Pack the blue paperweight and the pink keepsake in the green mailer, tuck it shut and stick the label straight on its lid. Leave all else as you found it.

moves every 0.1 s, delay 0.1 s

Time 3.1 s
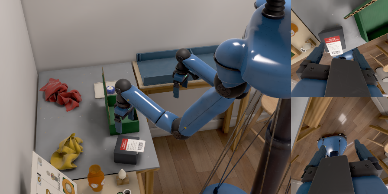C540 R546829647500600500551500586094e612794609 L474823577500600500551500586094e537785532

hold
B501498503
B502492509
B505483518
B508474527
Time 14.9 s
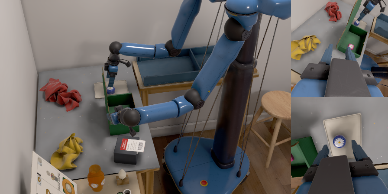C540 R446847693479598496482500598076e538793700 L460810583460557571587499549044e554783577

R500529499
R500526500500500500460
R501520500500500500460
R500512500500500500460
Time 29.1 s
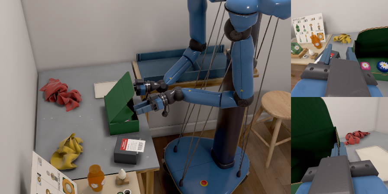C540 R464831660401492487486503599006e575794712 L486817597407518467475537590054e615794593

L486480498491509488500
L485480499491509487500
L485481499491510487500
L486481500490511487500
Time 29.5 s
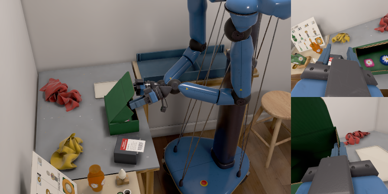C540 R464831660401492487486503599006e574794712 L479808597408532476496551586054e612794596

L487483501490510487500
L488485505491510487500
L490487508491510486500
L491490511490511487500
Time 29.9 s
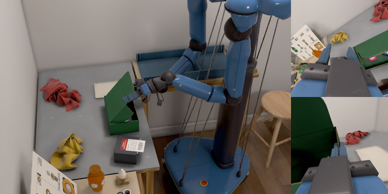C540 R464831660401492487486503599006e575794712 L474801598413547485520561576054e602796599

L492493513490511488500
L494495515490511489500
L495496518489511489500
L497499522489511489500
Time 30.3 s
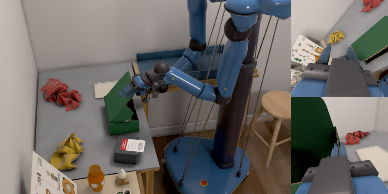C540 R464831660401492487486503599006e575794712 L471798604421560491543567561054e590796600

L498501524490510489500
L498502524490510489500
L498502525489511490500
L499503525490511490500
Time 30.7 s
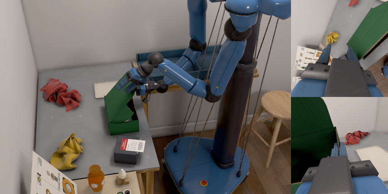C540 R464831660401492487486503599006e575794712 L469798615430571492563566541054e580794603

L499503525490511489500
L499503525490511489500
L499503525491510490500
L502505526494506494500
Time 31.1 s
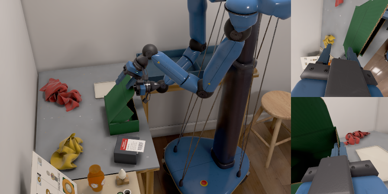C540 R464831660401492487486503599006e575794712 L469800626441580491578560519054e570792608

L506508526498502498500
L512513518
L516518508
L515524503
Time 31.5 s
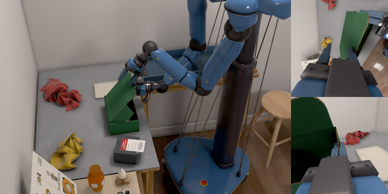C540 R465832660401491487486503599006e574794712 L472804635443582489580558514053e569791611

L510529502
L502531501
L496530499
L496521499
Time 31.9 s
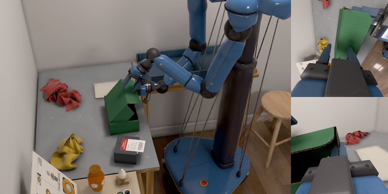C540 R465832660401491487486504599006e574795712 L475815635443582490580558514053e576793609

hold
hold
L500502499
R500499500500500500516
hold
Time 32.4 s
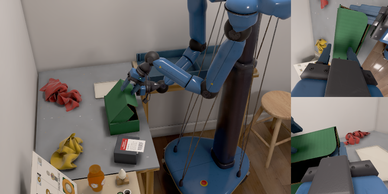C540 R464832660401492487486503599006e574795712 L474819636443582490581557514053e576793608

hold
hold
R501501500
R509503501
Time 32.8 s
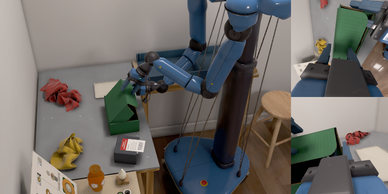C540 R464831660401491487486503599022e574794712 L474819636444582490581557514053e576793608

R519505503500500500478
R525506505500500499500
R525506507500501497500
R515505509502502491500
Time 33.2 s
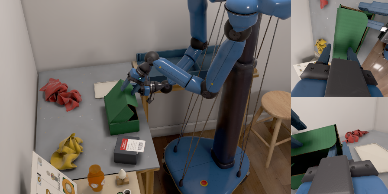C540 R472833662401492487486504599014e577794716 L474819636444582490581557514054e576793608

R503503510503502486500 L499501499
R496501512503502483500
R494501512503502482500
R493501509503502482500
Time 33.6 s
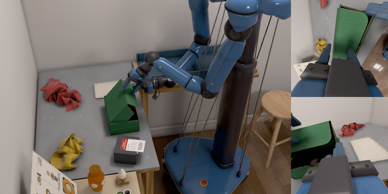C540 R475835666401512490490502599000e583791722 L474819636444582490581557514054e576793608

R494503507504501483500
R494505502504497484500
R495506498503493486500
R495506495502490487500
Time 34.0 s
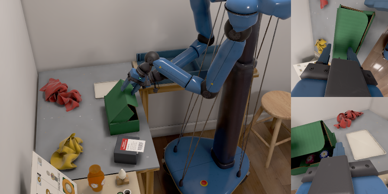C540 R472836669408537491490499599000e587790721 L474819636444582490581557514054e576793608

R495507494502490487500
R496508492503490488500
R497509492503489488500
R497510493502491490500
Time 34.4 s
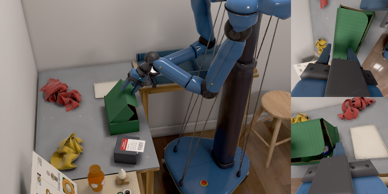C540 R470839667418554480476499597000e587791715 L474819636444582490581557514054e576793608

R499512495501495494500
R500510498500498498500
R500506500
R501504500
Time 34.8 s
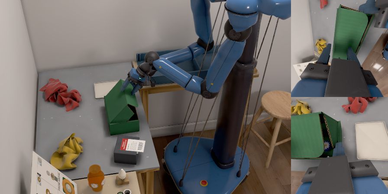C540 R469843665425561474467500594000e585792712 L474819636444582490581557514054e576793608

hold
hold
L495509499500499500500
L492517499
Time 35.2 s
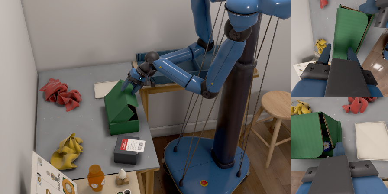C540 R469843665425561474467500594000e585792712 L474819636444582490581557514054e576793608

L493519499
L495520499501499501500
L498521500
L502521500
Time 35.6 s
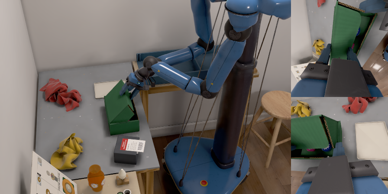C540 R469843665425561474467500594000e585792712 L472827635443582489580558516055e576793608

L504522500
L503520499
L503519499
L503517500500500499507
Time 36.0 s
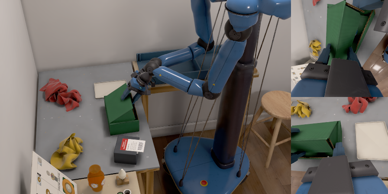C540 R469843665425561474467500594000e585792712 L474835636443582489580558516055e579794607

L502511500
hold
hold
L498500499500500500500
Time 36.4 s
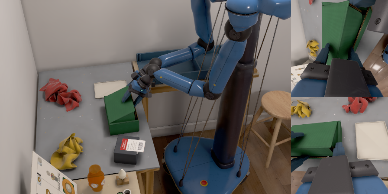C540 R470843665425561474467500594000e585792712 L476839636444582489581557516062e580794607

L498500499
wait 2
L504497501
L511494502
L515494503
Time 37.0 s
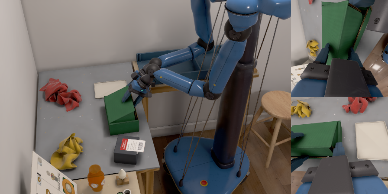C540 R469843665425561474467500594000e585792712 L477838636444582489581557516063e580794607

L515496503
L513506503
L509516502
L508523501
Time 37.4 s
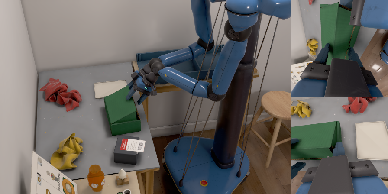C540 R470843665425561474467500594000e585792712 L482837637443582489580558516064e585795605

L507526501
L506526500
L502521500
L500515500
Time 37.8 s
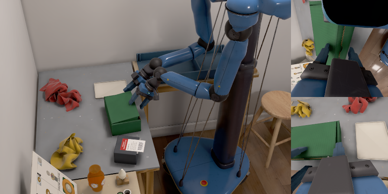C540 R470843665425561474467500594000e585792712 L485846638443581489580558516062e587795604

L500511500
L500506500
hold
hold
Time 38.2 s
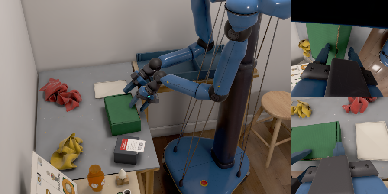C540 R469843665425561474467500594000e585792712 L485850638443582489580558515063e587795604

L500490500
L501477500
L502467499
L503463496500500500474
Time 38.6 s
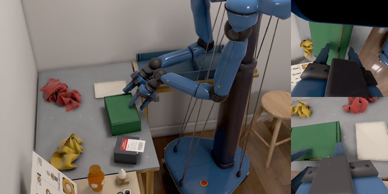C540 R469843665425561474467500594000e585792712 L486846638444582489580557516062e587795604

L504469487500501501500
L505479477500503502500
L506491466500505504500
L508500459500506505500
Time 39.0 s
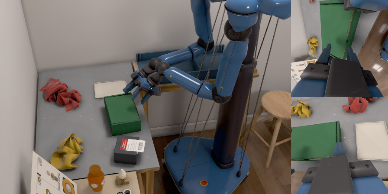C540 R469843665425561474467501594000e585792712 L488832633442581491580558514047e592796601

R501504500 L509504454499506505500
L509505453499505505500
L509506453500505505500
L508505453500506505500
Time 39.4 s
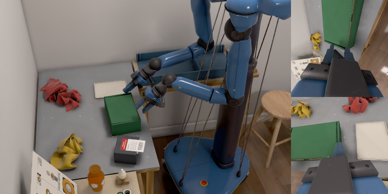C540 R469843665425561474467500594000e585792712 L492833613436577496577564506036e606795597

L508505453499506505500
L509505453499506505500
L509506453499506505500
L509506453499506505500
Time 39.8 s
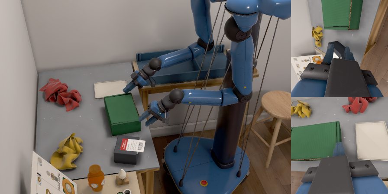C540 R469843665425561474467500594000e585792712 L496835592430572503572570500036e616794602

L509506453500506504500
L508505454500506504500
L507504461499505504500
L505504471499504503500
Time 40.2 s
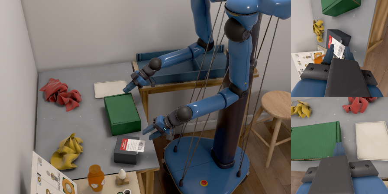C540 R469843665425561474467500594000e585792712 L500838572426566510566575493036e611794609

L503502484
hold
hold
hold
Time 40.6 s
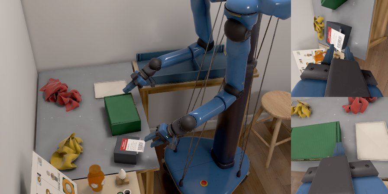C540 R469843665425561474467500594000e585792712 L502839563424564512564577490036e606795608

L491508500
L483516500
L480518501
L482514502
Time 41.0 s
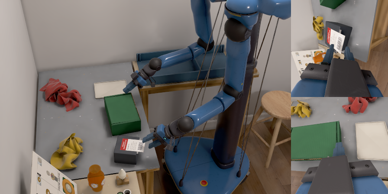C540 R469843665425561474467500594000e585792712 L498842564424564512564576490036e604795606

L485507502
L488500502500499500464
L495492501
L500487500
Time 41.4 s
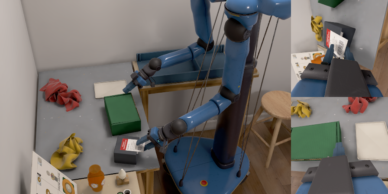C540 R469843665425561474467500594000e585792712 L491846564424565511564576491036e601796602

L499490500
hold
hold
hold
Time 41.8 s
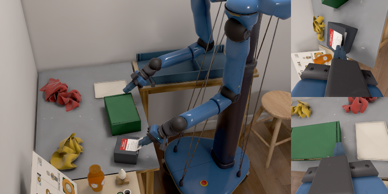C540 R469843665425561474467500594000e585792712 L492842564425565511564576491000e601796603

L502486500
L506473499
L509469499
L509469499
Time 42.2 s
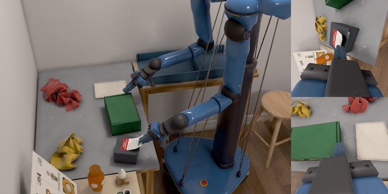C540 R469843665425561474467500594000e585792712 L493836564424565511564576491000e602796604

L508469498
L507471499
L504482500
hold
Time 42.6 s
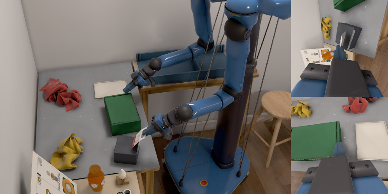C540 R469843665425561474467500594000e585792712 L497822564424565511564576491000e604795605

hold
hold
hold
hold
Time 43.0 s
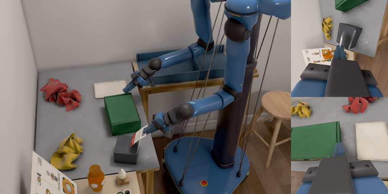C540 R469843665425561474467500594000e585792712 L497821564424565511564576491000e604795605

L494500512500498500500
L488500526500496500500
L484501538500495500500
L481501545500493500500
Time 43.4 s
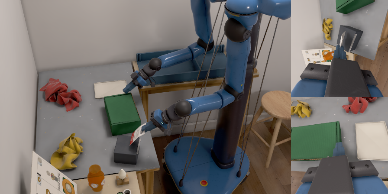C540 R469843665425561474467500594000e585792712 L495821569424565509564576493000e606795606

L479500548500493500500
R500502500 L479500548500493501500
R498493498501498499500 L479501548500492501500
R495483496501496499500 L479501548500493500500
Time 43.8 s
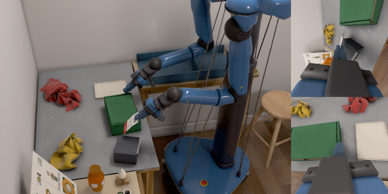C540 R469843665425561474467500594000e585792712 L486822590424564500564576500000e609795601

R490484493502491498500 L479500548500493500500
R486491490503486497500 L479500548501493500500
R483495487503484497500 L479501549501493500500
R482497487503484497500 L480501548500492500500
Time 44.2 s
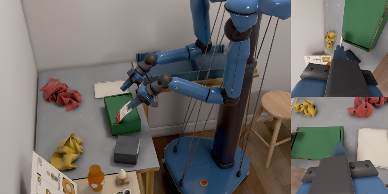C540 R465837662431564466455499589000e581794708 L477822611424564491564577507000e598796599

R483497487503484498500 L481502546500492500500
R484497487503483498500 L484505542501494500500
R487498486503483497500 L494512527501497500500
R490499485503484497500 L503518512
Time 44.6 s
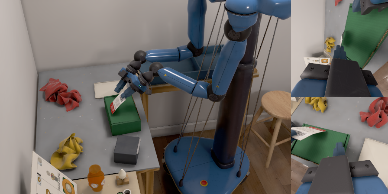C540 R458836656444568453434497575000e568796703 L468823631425564483562577514000e583795606

R493500483503484497500 L510521504
R496500481503484497500 L513521502
R499502479503484498500 L513521502
R500504478503484498500 L511521503
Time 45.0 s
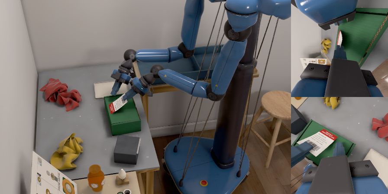C540 R454836648460573444417497556000e555796700 L471832635425564482562577515000e585795606

R501505479503484497500 L508519502
R502504479503484497500 L505516501
R503504478503483497500 L503510501
R503504479503484497500
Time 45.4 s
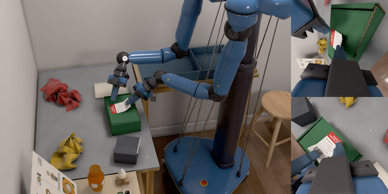C540 R455838639477577440406498534000e545794697 L475840636425564482562577515000e587795605

R501502488502491498500 L500500500
hold
L500499500
hold
